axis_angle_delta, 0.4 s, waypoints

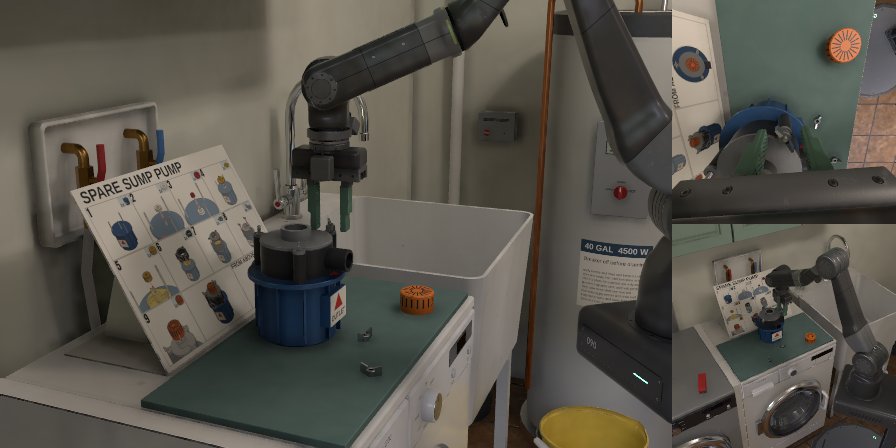R 550 -249 185, 0 0 -100, -84 55 0, 39. Camera 855 976 530, -24 -93 -27, -97 25 -1

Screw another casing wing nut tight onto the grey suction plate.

position: -0.2 2.6 3.1; rotation: 0.01 0.00 1.00 17.4; gripper: 3.1
